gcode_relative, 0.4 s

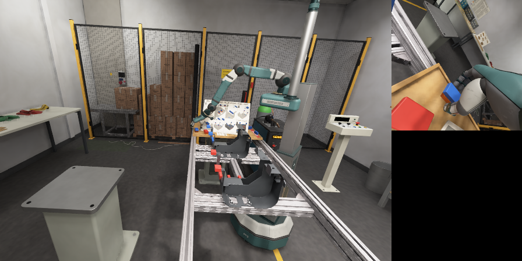R 580 369 41, 18 -14 -97, 61 79 0, 48, tips 15 16 125, 22 79 126, 4 79 126. Base. Camera -346 1391 517, 64 -69 -34, -72 -69 5

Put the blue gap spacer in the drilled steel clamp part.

G91 G1 X0.0 Y0.0 Z0.0 A0.0 B0.0 C0.0 S28.8
M100 (thumb) 0.1 3.4 0.1
M100 (index) 0.0 -5.5 0.0
M100 (middle) 0.0 -5.9 0.0
